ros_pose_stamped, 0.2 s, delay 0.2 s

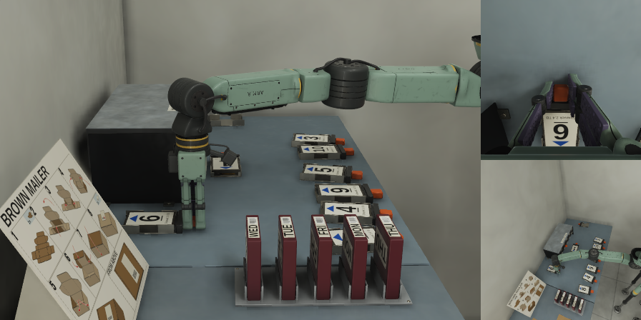R 820 395 20, 0 0 -100, -26 97 0, 23. Base. Camera 437 1551 549, 23 -92 -32, -97 -24 0
pose: {position: {x: 0.8197, y: 0.3951, z: 0.0196}, orientation: {x: 0.131, y: -0.991, z: 0.001, w: 0.001}}
gripper: {position: 0.0230}
base: {forward: 0.0000, left: 0.0000, turn_left: 0.000}

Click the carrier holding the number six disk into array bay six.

pose: {position: {x: 0.8152, y: 0.3943, z: 0.0494}, orientation: {x: 0.130, y: -0.991, z: 0.001, w: 0.001}}
gripper: {position: 0.0119}
